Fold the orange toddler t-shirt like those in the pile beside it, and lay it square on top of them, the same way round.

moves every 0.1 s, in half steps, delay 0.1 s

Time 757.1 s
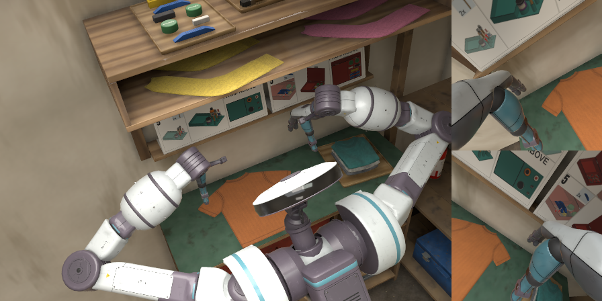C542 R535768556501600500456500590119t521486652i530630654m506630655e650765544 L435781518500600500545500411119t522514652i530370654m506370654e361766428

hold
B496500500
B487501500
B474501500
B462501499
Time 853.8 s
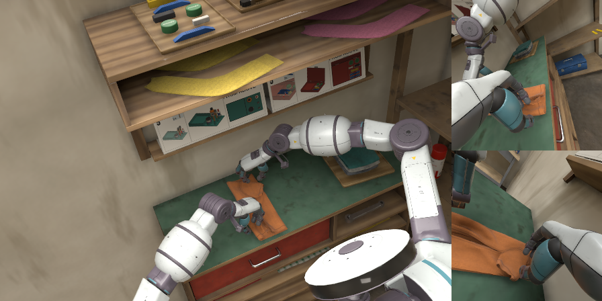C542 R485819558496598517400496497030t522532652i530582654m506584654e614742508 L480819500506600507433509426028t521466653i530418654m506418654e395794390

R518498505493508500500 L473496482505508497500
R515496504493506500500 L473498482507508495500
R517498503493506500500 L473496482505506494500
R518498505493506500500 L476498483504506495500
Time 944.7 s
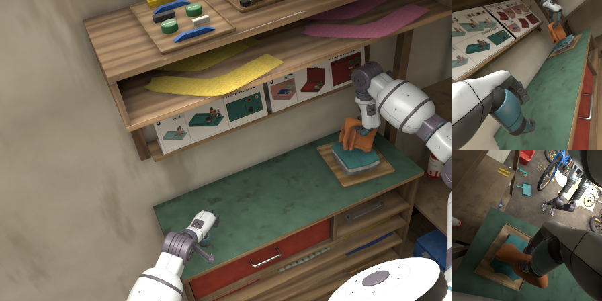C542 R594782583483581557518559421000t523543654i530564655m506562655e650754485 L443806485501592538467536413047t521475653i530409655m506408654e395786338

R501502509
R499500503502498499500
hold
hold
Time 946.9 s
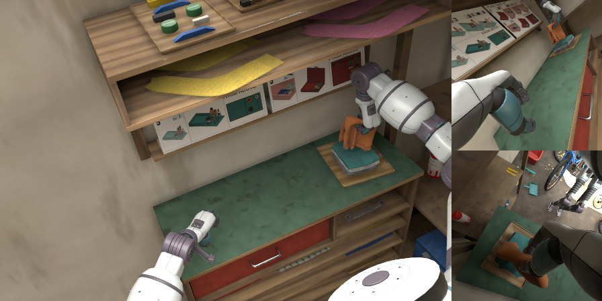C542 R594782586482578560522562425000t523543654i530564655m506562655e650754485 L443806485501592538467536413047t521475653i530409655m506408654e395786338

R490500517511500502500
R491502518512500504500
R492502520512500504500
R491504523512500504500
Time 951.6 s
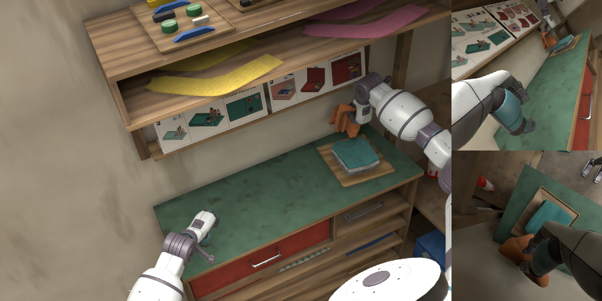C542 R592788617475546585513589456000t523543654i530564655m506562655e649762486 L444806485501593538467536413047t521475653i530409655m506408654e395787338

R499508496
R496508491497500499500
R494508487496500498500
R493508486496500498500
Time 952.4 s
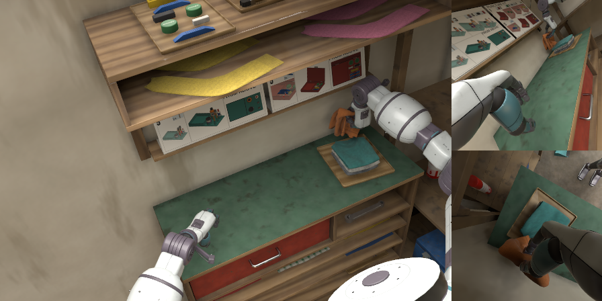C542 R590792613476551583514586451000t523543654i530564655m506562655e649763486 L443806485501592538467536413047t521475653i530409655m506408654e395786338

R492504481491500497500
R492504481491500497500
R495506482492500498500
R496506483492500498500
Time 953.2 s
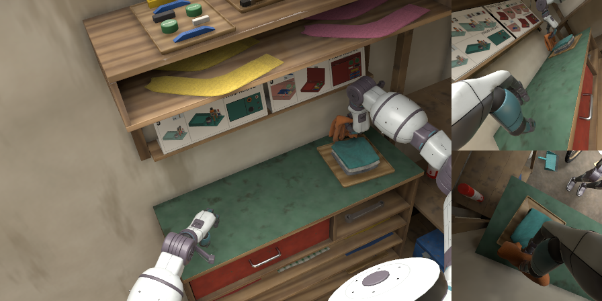C542 R588794605478561576518579442000t523543654i530564655m506562655e648762487 L444806485501592538467536413047t521475653i530409655m506408654e395786338

R502504482492500498500
R502506482492500498500
R500506483493500497500
R501506484494500499500
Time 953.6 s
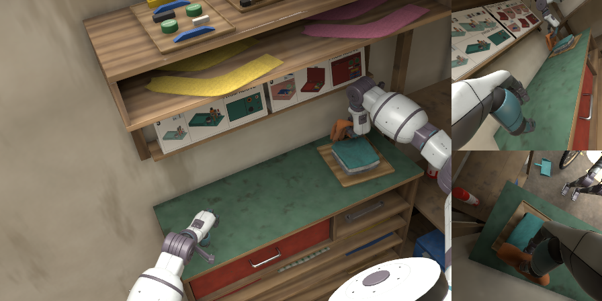C542 R588796600479566572519575436000t523543654i530564655m506562655e649761486 L443806485501592538467536413047t521475653i530409655m506408654e395786338

R503506483494500499500
R505506482494500499500
R503506483494500499500
R501506484496500498500
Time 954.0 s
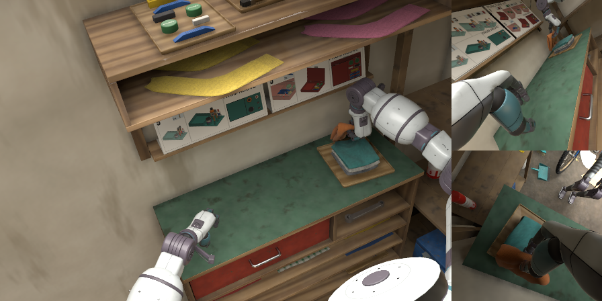C542 R589797597480569570519573434000t523543654i530564655m506562655e650762486 L443806485502592538467536413047t521475653i530409655m506408654e395786338

R503506486496500498500
R503508486494500499500
R503508486
R504506488497500499500
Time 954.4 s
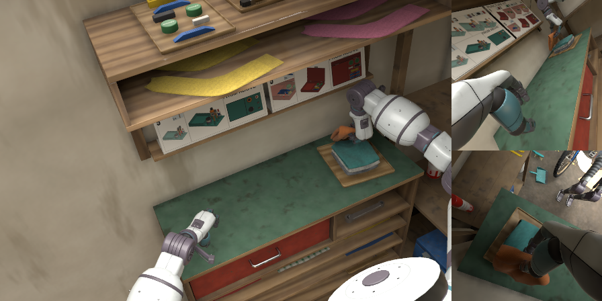C542 R589799593481571567520570431000t523543654i530564655m506562655e652763485 L443806485502592538467536413047t521475653i530409655m506408654e395786338

R505506489496500498500
R505506489
R503504493497500499500
hold
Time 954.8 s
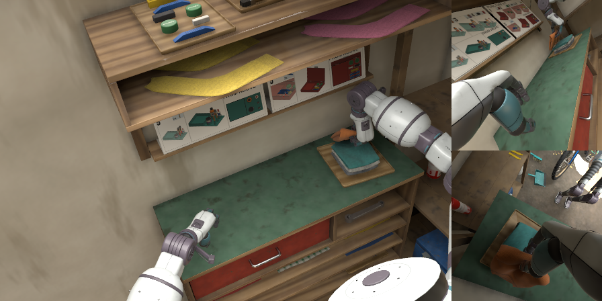C542 R590800591481573566521569430000t523543654i530564655m506562655e653763485 L443806485501592538467536413047t521475653i530409655m506408654e395786338

hold
hold
hold
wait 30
R501504494503500501500
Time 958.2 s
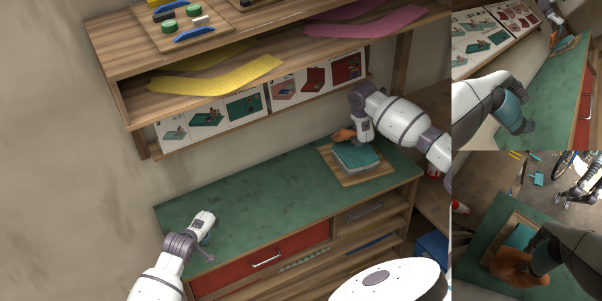C542 R590800591481573565520568430000t523543654i530564655m506562655e653763485 L443806485501592538467536413047t521475653i530409655m506408654e395786338

R502510489506500501500
R506512484506500501500
R507514483507500503500e536506485
R505514482508498504500e537504484
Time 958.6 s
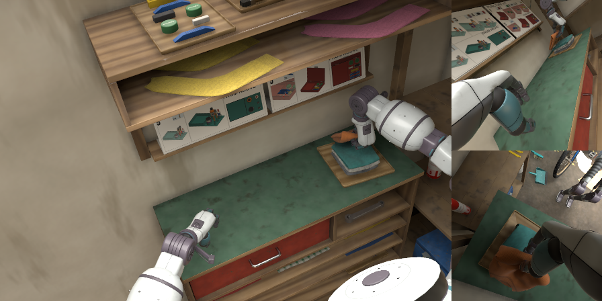C542 R591803588481570569519571433000t523543654i530564655m506562655e659765482 L443806485502592538467536413047t521475653i530409655m506408654e395786338

R505516479509498503500
R505518479508500502500
R508518480508500502500
R506516481508500504500
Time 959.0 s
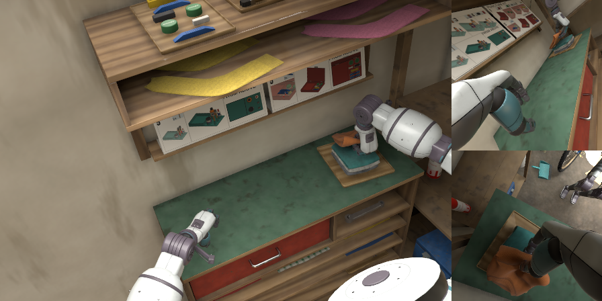C542 R592806584479565573519576437000t523543654i530564655m506562655e665766479 L444806485502592538467536413047t521475653i530409655m506408654e395786338

R506518481508500504500
R505518482509500503500
R505518482508498502500
R506516484507498503500
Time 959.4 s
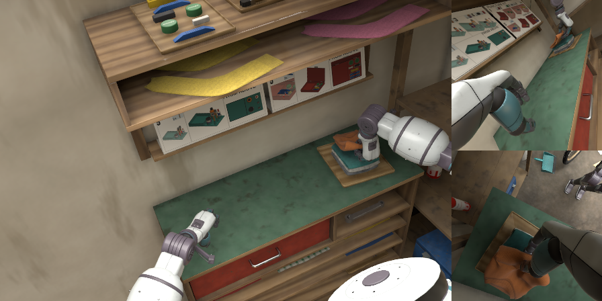C542 R593810580478559577517581443000t523543654i530564655m506562655e674770474 L443806485502592538467536413047t521475653i530409655m506408654e395786338

R504514485507500503500
R504512488507500503500
R503510491506500501500
R504506495503500501500
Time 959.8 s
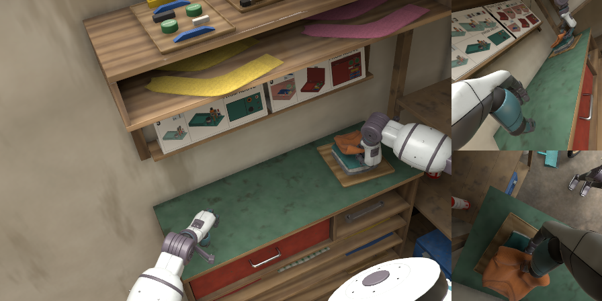C542 R594812577477555580515583447000t523543654i530564655m506562655e678771472 L444806485502592538467536413047t521475653i530409655m506408654e395786338

R501502497
hold
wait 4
R501498502
hold
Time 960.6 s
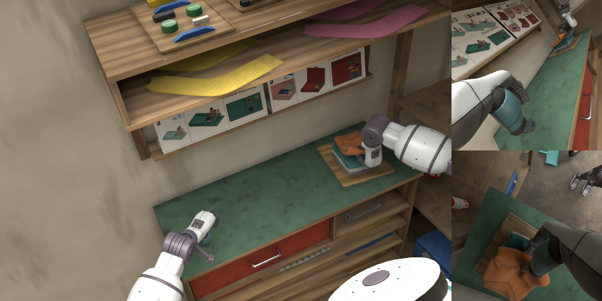C542 R594813577477555580515584447000t523543654i530564655m506562655e679772471 L443806485501592538467536413047t521475653i530409655m506408654e395786338

hold
hold
hold
R501502497504500499500
R502504496507500500500
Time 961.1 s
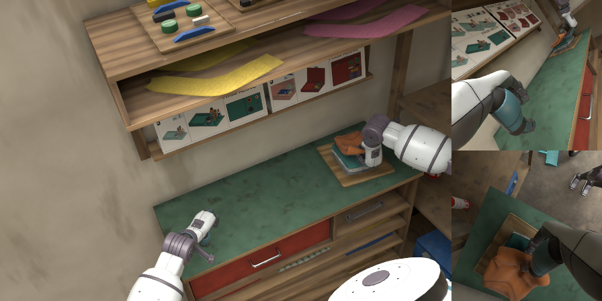C542 R594813577477554581515584449000t523543654i530564655m506562655e679772471 L443806485501592538467536413047t521475653i530409655m506408654e395786338

R503504493510498500500
R502504492512498499500
R502506492513498501500
R502506492513498501500
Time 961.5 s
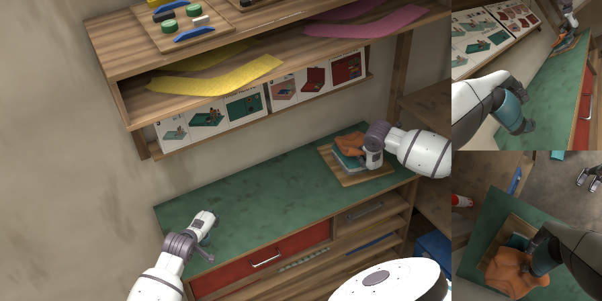C542 R595813576476547585516588456000t523543654i530564655m506562655e683773468 L443806485502592538467536413047t521475653i530409655m506408654e395786338

R502506492513498501500
R503506493512498499500
R503506493510498500500
R501506494508498502500
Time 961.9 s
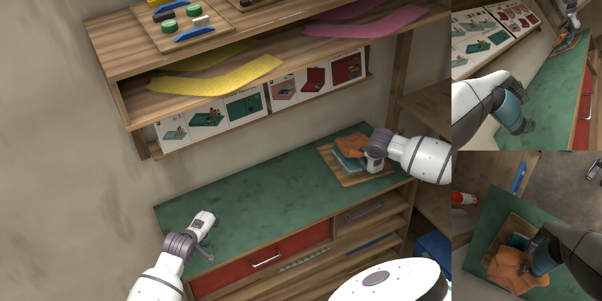C542 R595814574474539588516592464000t523543654i530564655m506562654e686774465 L443806485502592538467536413047t521475653i530409655m506408654e395786338

R501504497
hold
hold
hold
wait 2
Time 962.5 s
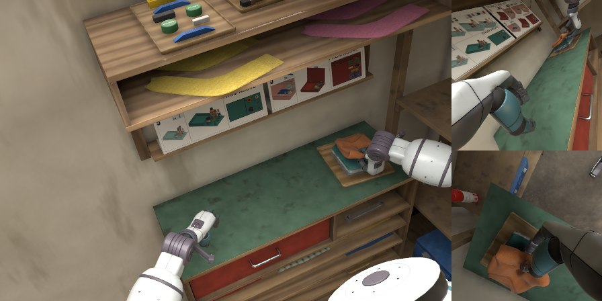C542 R595814574474538589516592465000t523543654i530564655m506562654e687774465 L443806485501592538467536413047t521475653i530409655m506408654e395786338

hold
hold
hold
hold
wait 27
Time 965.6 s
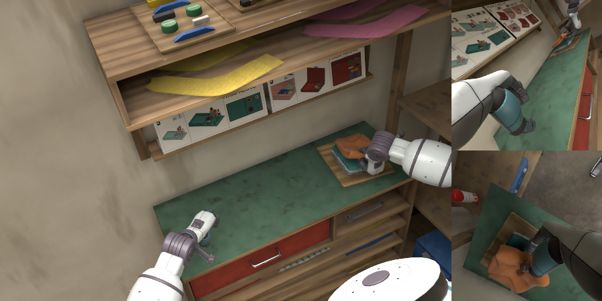C542 R595814574474538589516592465000t523543654i530564655m506562654e687774465 L443806485501592538467536413047t521475653i530409655m506408654e395786338

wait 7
R499498503499500498500
R499496503496500498500
R498496504496500498500
R497496507494500499500
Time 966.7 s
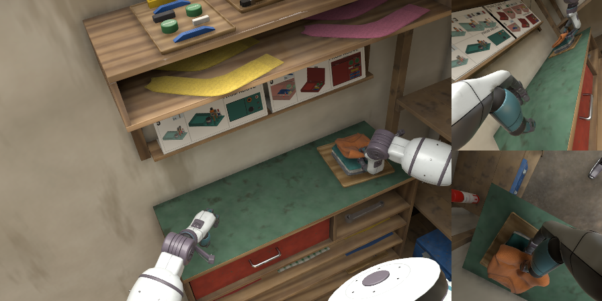C542 R595814574474540588516592464000t523543654i530564655m506562655e687774465 L443806485501592538467536413047t521475653i530409655m506408654e395786338

R496496508494500499500
R496498508493500497500e483490514
R496498508493502497500e487490509
R497498507e490494507
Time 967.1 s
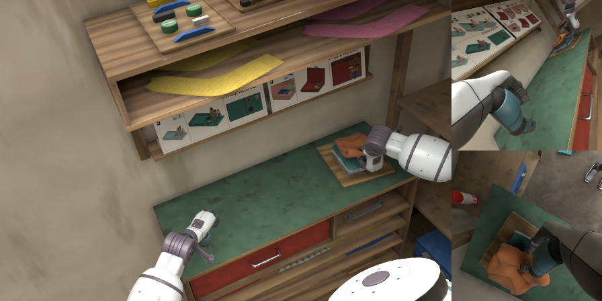C542 R594813576475545586518589459000t523543654i530564655m506562655e683773468 L443806485502593538467536413047t521475653i530409655m506408654e395786338

R499500506
R501504502499500498500
hold
hold
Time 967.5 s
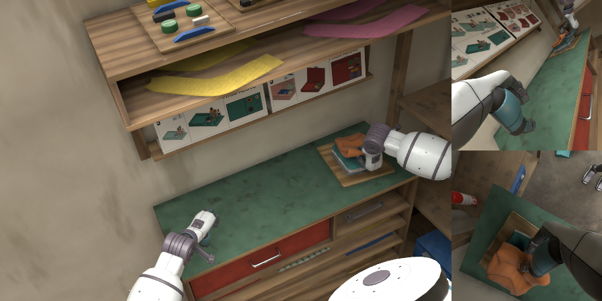C542 R594813576476545586518589458000t523543654i530564655m506562655e682772468 L444806485501592538467536413047t521475653i530409655m506408654e395786338

hold
R498498501497500499500
R498496504494500499500t500518494i499489496m501498498
R498494504494500499500t499505497i499503499m500509499
R498494504493500497500t499493499i499511499m500514500
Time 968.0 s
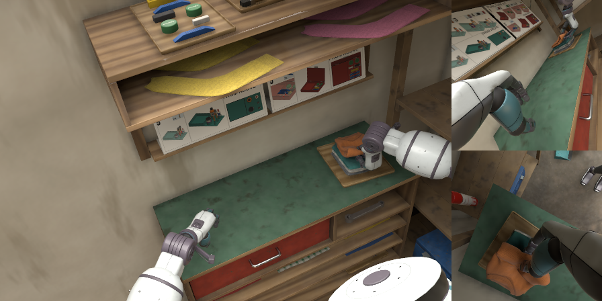C542 R594813577476548584519588456001t522543654i530564655m506563655e681772470 L443806485501592538467536413047t521475653i530409655m506408654e395786338

R499492506493500497500t499489499i500518500m500518500
R497494507492500498500t499488500i500519499m500517500
R497494507493500500500t500493500i500512500m500515500
R497494507493500497500t500498501i500503500m500512501
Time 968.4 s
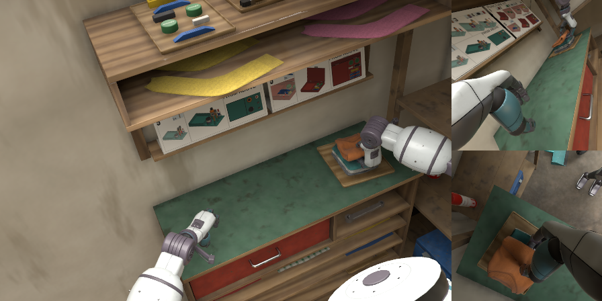C542 R593811578476552582520585452025t521534653i530581655m506578653e678771471 L443806485501592538467536413047t521475653i530409655m506408654e395786338

R499496506493500497500
R498496504493500497500t500501500i500498500
R498498504494500499500m500503501
R498498504494500499500m500501501
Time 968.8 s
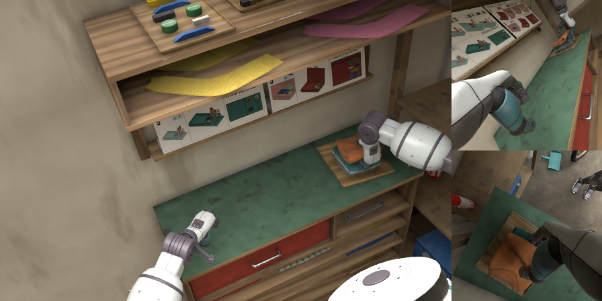C542 R593810579477557579521582447033t521532654i530584655m506588654e675770473 L443806485501592538467536413047t521475653i530409655m506408654e395786338

Rm500499501
Rm500498501
Rm500497500
Rm500497500
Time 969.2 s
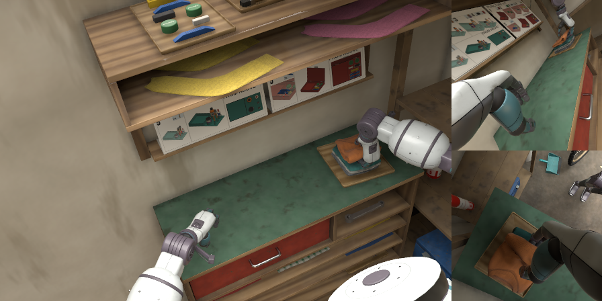C542 R593810579477559578521581445031t521533653i530584654m506586655e674770474 L443806485501592538467536413047t521475653i530409655m506408654e395786338

Rm500497499
hold
hold
Rm500499500
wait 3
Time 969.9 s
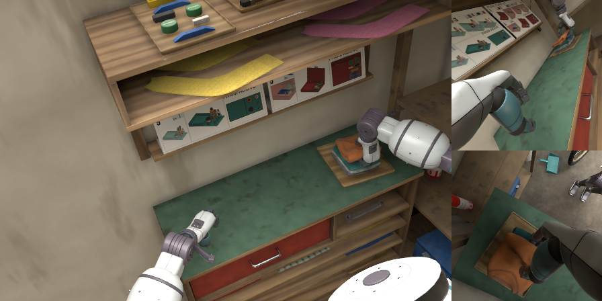C542 R593810579477559578521581445030t521533653i530584654m505583654e674770474 L443806485501592538467536413047t521475653i530409655m506408654e395786338

hold
hold
hold
Rm499500500
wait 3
R500496500496500498500
R500492500493500497500
R501492494489500498500m501500500
R504496488488500496500
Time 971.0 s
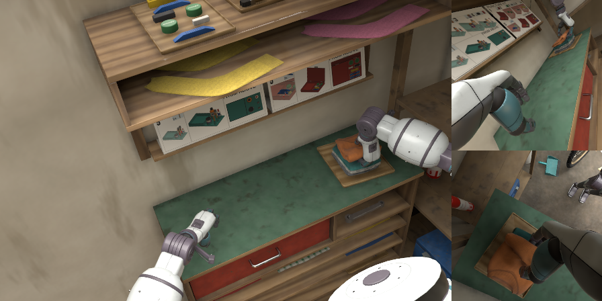C542 R593809579478561576522579443030t521533653i530584654m505583654e673769475 L443806485501592538467536413047t521475653i530409655m506408654e395786338

R507498478487500495500
R508500470487500495500
R509502467488500496500
R511504466489500498500
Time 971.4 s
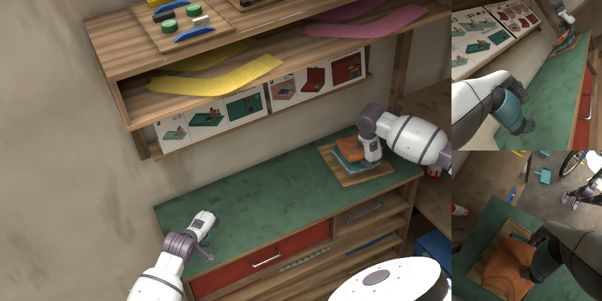C542 R594809573480569569525572435030t521533653i530584654m506583654e672768475 L443806485501592538467536413047t521475653i530409655m506408654e395786338

R511504466492500498500e518492488
R511502466e521494488
R507498468497500499500 Le499502503
R508498473
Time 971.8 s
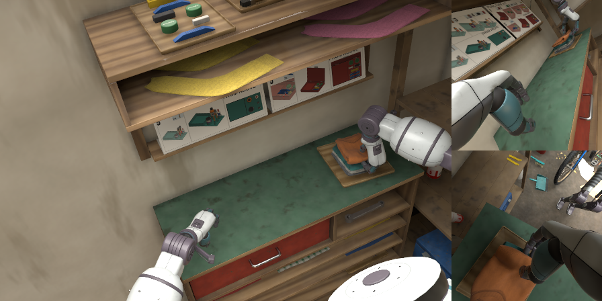C542 R596810567481572566525569432030t521533653i530584654m506583654e675767473 L444806485502592538467537413047t521475653i530409655m506408654e395786338

R506492481
R506504484
hold
R499500498
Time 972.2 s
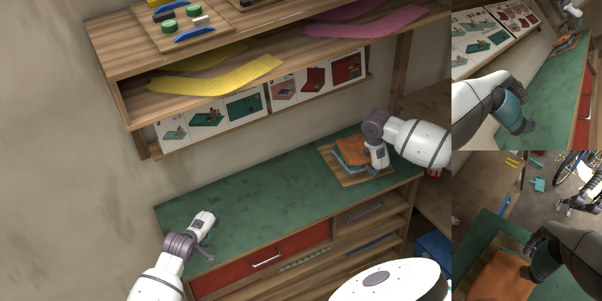C542 R598810562481573566526568432030t521533653i530584654m506583654e679767471 L444806485502592538467536413047t521475653i530409655m506408654e395786338

hold
hold
hold
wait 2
R502494499497506502500t500497500i500503500m500503500
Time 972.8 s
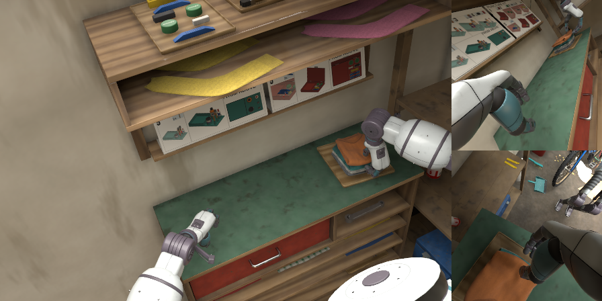C542 R598810562481573565526568431030t521533653i530584654m506583654e679767471 L443806485501592538467536413047t521475653i530409655m506408654e395786338

R502486496493514505500t500493500i500506500m500507500
R501482497493518505500t500490500i500509500m500510500
R501482497493518505500t500489500i500511500m500511500
R502482499492518506500t500489500i500511500m500511500
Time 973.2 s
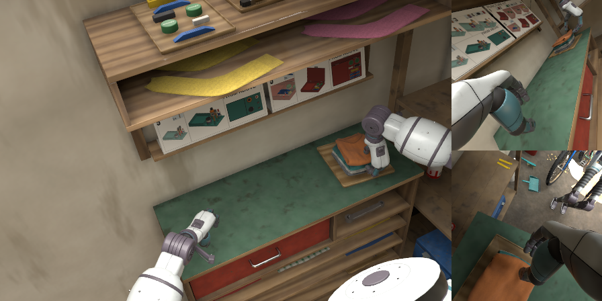C542 R598807561485575564516566426045t521525653i530591655m506591654e677766472 L443806485501592538467536413047t521475653i530409655m506408654e395786338

R500482500490518507500t500488500i500511500m500511500
R500482500490520507500t500488500i500511500m500511500
R500484500492520506500t500488500i500512500m500511500
R500486500492522506500t500489500i500511500m500511500
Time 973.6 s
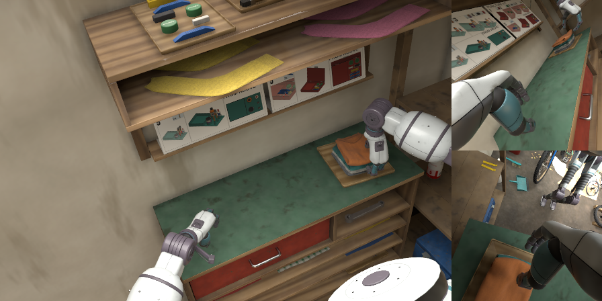C542 R599804560490579561504561421069t521513653i530603655m506603654e675765473 L443806485501592538467536413047t521475653i530409655m506408654e395786338

R500486500490522507500
R501490502488524508500i500504500
R499492503488524508500
R498496504488524508500
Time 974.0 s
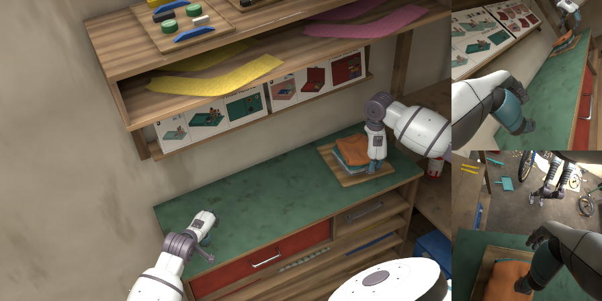C542 R599801560496583556487555418090t521502653i530614655m506614654e673765474 L443806485501592538467536413047t521475653i530409655m506408654e395786338

R499496506488526508500
R498496508488528508500
R497496509488528508500
R498498511488528508500
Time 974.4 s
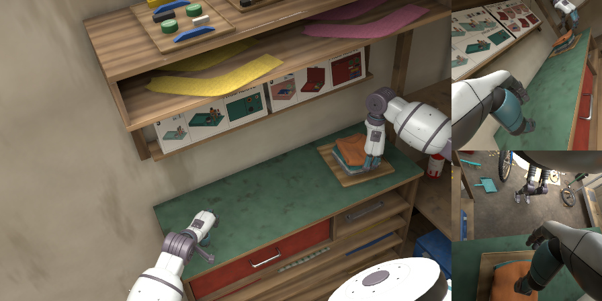C542 R599800561501587548468546417091t521502653i530614655m506614654e671765476 L443806485501592538467536413047t521475653i530409655m506408654e395786338

R496498512487528509500
R496498515487528509500
R496498515487528509500e486492507
R496498515488528508500e487492506
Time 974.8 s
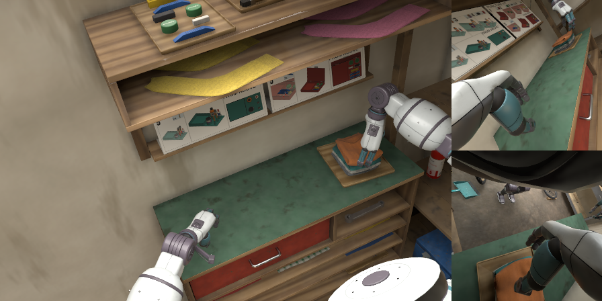C542 R598800564504592539448535422091t521502653i530614655m506614654e667766478 L443806485501592538467536413047t521475653i530409655m506408654e395786338

R495496518488528508500
R497498517488528508500
R496500515488526508500
R496500515488526508500
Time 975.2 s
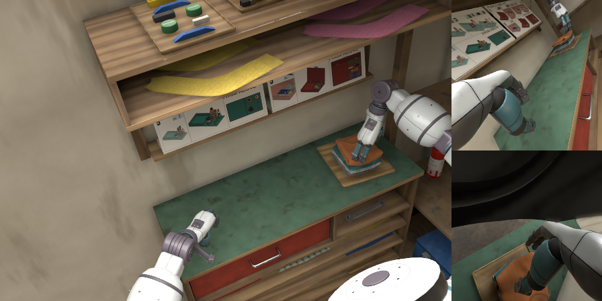C542 R597799567506596527428523434091t521502653i530614655m506614654e663765480 L443806485501592538467536413047t521475653i530409655m506408654e395786338

R496500515491524508500
R498500511491524508500
R500502510490522507500
R500506510492520506500
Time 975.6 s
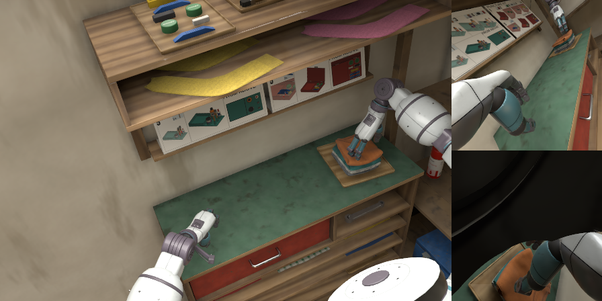C542 R596799569504598518416513447091t521502653i530614655m506614654e661766481 L443806485501592538467536413047t521475653i530409655m506408654e395786338

R498510511492520506500
R497512509492518506500
R498512508493516505500
R498514508493516505500
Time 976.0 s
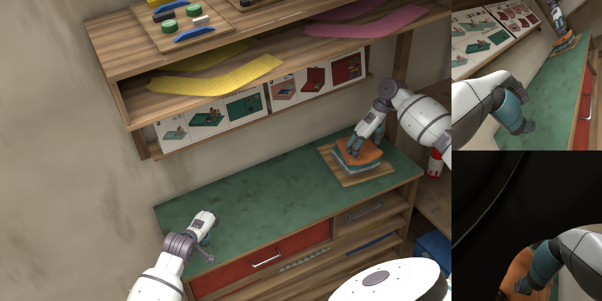C542 R596801571502599512410507457091t521502653i530614655m506614654e661768482 L443806485501592538467536413047t521475653i530409655m506408654e395786338

R498514508495516506500e504504499
R500516507495516506500e509500496
R500514507493514505500e503506498
R499520503497508502500
